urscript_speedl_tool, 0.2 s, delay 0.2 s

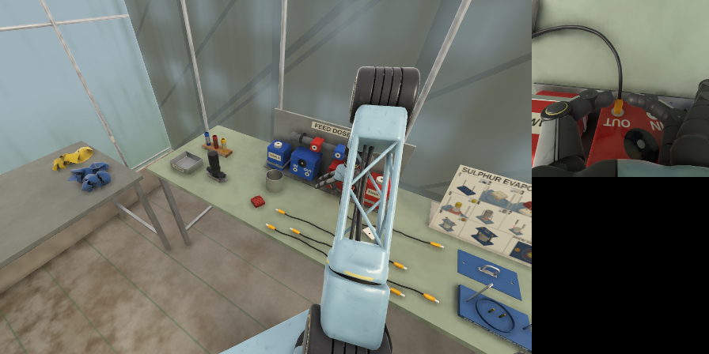R 374 783 786, 3 100 5, -87 0 49, 19, tips 0 -22 158, 30 125 157, 0 20 160, -30 125 157. Base. Head -23 41. Camera 1704, 0 65 76, 100 0 0

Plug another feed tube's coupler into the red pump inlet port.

speedl(in_tool([0.118, 0.029, -0.103, -0.02, -0.01, -0.33]), a=5)
rq_move(223)
set_thumb([0.000, 0.000, 0.000])
set_index([0.000, 0.000, 0.000])
set_middle([0.000, 0.000, 0.000])
set_ring([0.000, 0.000, 0.000])
set_base([0.000, 0.000, 0.00])
set_head([0.00, 0.00])
